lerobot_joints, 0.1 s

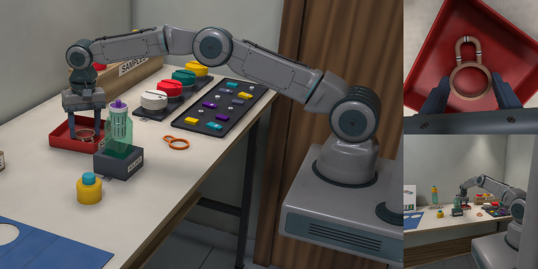R joints -1 68 18 40 -16 75 59, 764 87 20, -1 1 -100, 73 69 0, 57. Torso joints 442. Base. Camera -27 1347 746, 30 -85 -44, -93 -36 6
{"j1.pos": -1.1, "j2.pos": 67.6, "j3.pos": 17.6, "j4.pos": 39.7, "j5.pos": -16.3, "j6.pos": 74.5, "j7.pos": 59.2, "grip.pos": 52, "t1.pos": 441.8, "forward.pos": 0.0, "left.pos": 0.0, "turn_left.pos": 0.0}

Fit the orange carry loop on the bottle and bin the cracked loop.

{"j1.pos": -1.2, "j2.pos": 68.1, "j3.pos": 17.5, "j4.pos": 39.7, "j5.pos": -16.3, "j6.pos": 74.1, "j7.pos": 59.2, "grip.pos": 49, "t1.pos": 441.8, "forward.pos": 0.0, "left.pos": 0.0, "turn_left.pos": 0.0}
